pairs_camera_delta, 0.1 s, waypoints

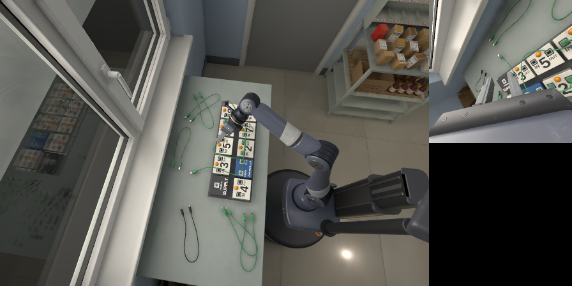R 29 -25 975, -49 58 66, 42 -50 76, 32. Base. Camera 1935, -1 -38 -93

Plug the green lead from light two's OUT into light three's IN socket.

position x=-21 y=+23 z=+6 rotation rx=-10.6 ry=+10.7 rz=+15.1 | base forward=+0 left=+0 turn_left=+0.0
